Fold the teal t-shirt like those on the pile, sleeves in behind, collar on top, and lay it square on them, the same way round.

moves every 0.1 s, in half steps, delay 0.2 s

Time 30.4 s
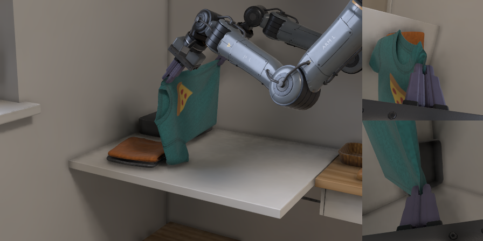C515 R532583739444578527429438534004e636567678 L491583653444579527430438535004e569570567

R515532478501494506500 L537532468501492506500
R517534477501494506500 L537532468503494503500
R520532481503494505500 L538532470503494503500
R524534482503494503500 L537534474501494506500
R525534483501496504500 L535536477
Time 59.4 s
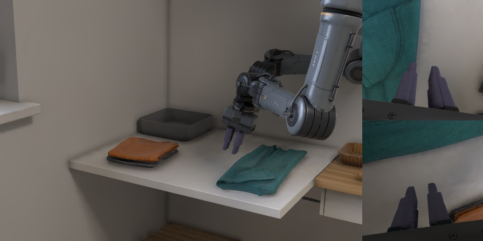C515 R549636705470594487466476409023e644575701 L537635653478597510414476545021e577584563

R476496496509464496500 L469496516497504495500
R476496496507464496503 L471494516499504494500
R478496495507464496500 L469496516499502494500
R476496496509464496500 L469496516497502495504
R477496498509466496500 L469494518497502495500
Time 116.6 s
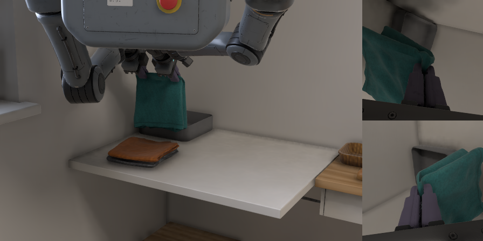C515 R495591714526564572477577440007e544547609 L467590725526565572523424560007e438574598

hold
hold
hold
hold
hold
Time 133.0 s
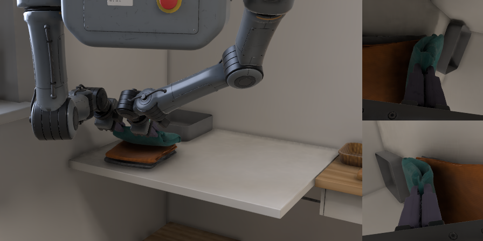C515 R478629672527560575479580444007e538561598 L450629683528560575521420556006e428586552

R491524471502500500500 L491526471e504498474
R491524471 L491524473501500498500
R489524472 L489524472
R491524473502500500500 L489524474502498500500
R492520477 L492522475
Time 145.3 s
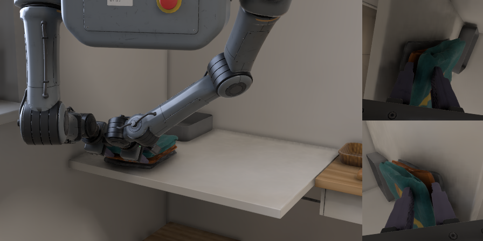C515 R473642658528557577480582447030e531565592 L445641669528557577520418554030e426585541

R495496487 L495496487
R492494484 L494494483
R493492481 L493490481
R493488479 L493488479
R493484481500500500506 L493484481500500500507
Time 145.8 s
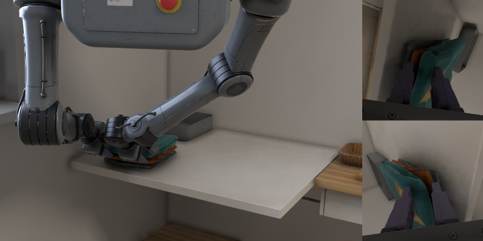C515 R472641655528557577480582447030e532565592 L444640666528557577520418554030e425584537

R493480481496500501500 L493482481496500501500
R493478481492500502515 L496478483494500501516e504496483
R494474483492500502500 L496472483492500502500e504496484
R496470484490500502509 L496468483491500504524e500496485
R495464487491500504500 L497466486491500504500e498496490
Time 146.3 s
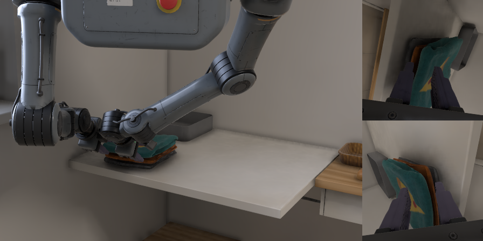C515 R470635649527560575479580444045e535564594 L442635660527560575521420556035e425582531

R498464490491500504509 L497464488490500502509e497498497
R502462491488500503500 L498462492488500503500e499500502
R506462492488502503509 L499462496489500505510e499504511
R513460495489502505500 L502460501489500505500e501506518
R517460496489500505509 L503458503486500503508e502508526
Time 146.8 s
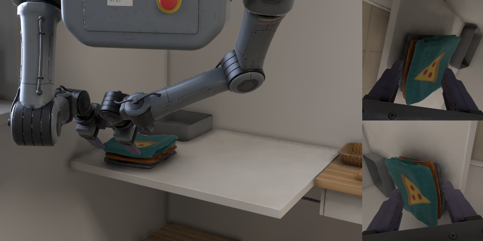C515 R470625646525568569477573436070e542563596 L441625657525568569524427564070e425582530

R522458497488500503500 L503456505486500503500e506508533
R526458498488500503507 L503458505489500505507e515508535
R527460499489500505500 L506458507489500505500
R529462501490500502504 L508462506490500502505
R525466502492500502500 L504468507492500502500
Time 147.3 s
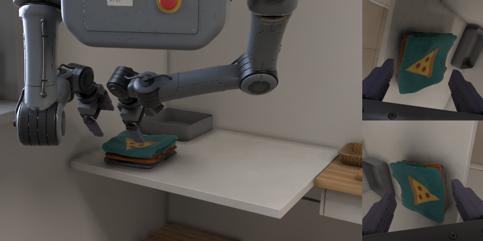C515 R475614645522576561473564428088e552565594 L442613658522576561526436572088e428584539

R518474499494500501500 L504474507493502504500
R515484500496500501500 L503482505
R509488502 L503490503496500501500
L500496500
hold
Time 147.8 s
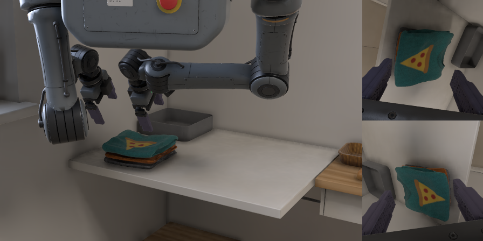C515 R481606645520580556473559424092e557566592 L443606660520580556529441575093e439585548

hold
R500500500
hold
hold
hold
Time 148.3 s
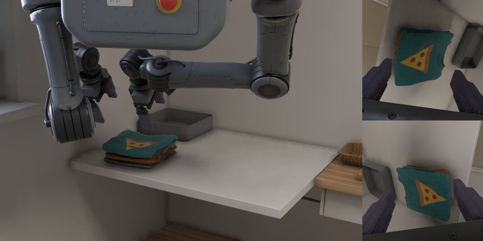C515 R481606645520580556473559424092e557566593 L443605660520581555528441576093e440584548

hold
hold
hold
hold
hold
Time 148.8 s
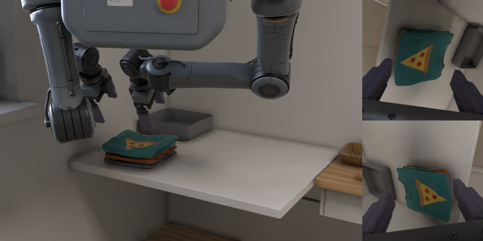C515 R481606645520580556473560424092e557566593 L443605660520581555528441576093e440584548

done
